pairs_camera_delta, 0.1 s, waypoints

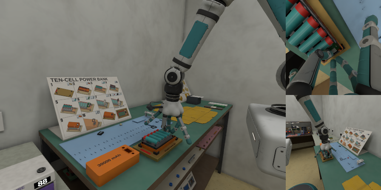R 119 164 640, -4 96 27, 67 -17 72, 14, tips 0 -14 147, 108 -35 134, 9 12 147, -9 12 147, -112 -36 130. Base. Camera 305, 3 -99 -16

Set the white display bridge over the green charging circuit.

position x=+1 y=-9 z=-2 rotation rx=-0.4 ry=+0.0 rz=-0.2 grip=+1 thumb thumb_x=+0 thumb_y=+0 thumb_z=+0 index index_x=+4 index_y=-1 index_z=-3 middle middle_x=+1 middle_y=+0 middle_z=+0 ring ring_x=-1 ring_y=+0 ring_z=+0 little little_x=+1 little_y=+0 little_z=+0 | base forward=+0 left=+0 turn_left=+0.0
